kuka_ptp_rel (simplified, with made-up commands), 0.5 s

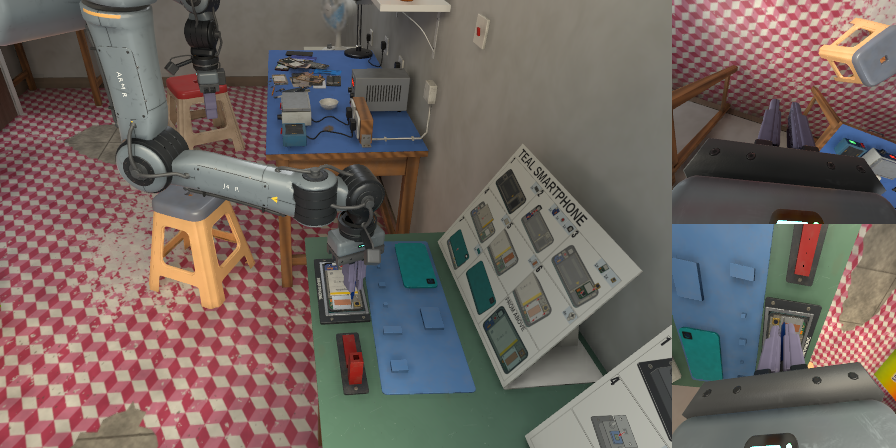R joints -2 -5 68 96 -32 -90 -96, 206 -553 86, 0 0 -100, -87 50 0, 7. L joints 74 18 -102 85 -72 -13 118, 455 70 191, -1 0 -100, 62 79 -1, 15. Torso joints 644. Base. Camera -405 -906 721, 68 44 -58, 56 -83 3

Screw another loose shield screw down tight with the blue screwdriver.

R: PTP_REL {A1 -0.89, A2 -0.53, A3 -0.91, A4 -0.17, A5 2.26, A6 1.09, A7 3.23}
R: GRIP(0.0)
L: PTP_REL {A1 0.01, A2 0.14, A3 -0.01, A4 0.18, A5 -0.04, A6 -0.03, A7 0.04}
